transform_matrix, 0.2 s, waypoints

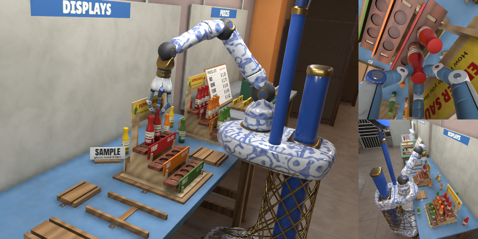R 397 367 295, 10 0 -99, 99 1 10, 18, tips 0 -17 146, 15 9 146, -15 9 145. Base. Camera -299 1527 715, 43 -84 -32, -87 -48 9
matrix: -0.014 0.995 0.102 0.397 1.000 0.015 -0.003 0.367 -0.005 0.102 -0.995 0.295; gripper: 0.018; thumb: 0.000 -0.017 0.146; index: 0.015 0.009 0.146; middle: -0.015 0.009 0.145
base: 0.000 0.000 0.000

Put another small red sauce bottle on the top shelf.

matrix: -0.014 0.995 0.102 0.396 1.000 0.015 -0.003 0.367 -0.004 0.102 -0.995 0.288; gripper: 0.003; thumb: 0.000 -0.005 0.140; index: 0.001 0.001 0.138; middle: -0.001 0.001 0.137
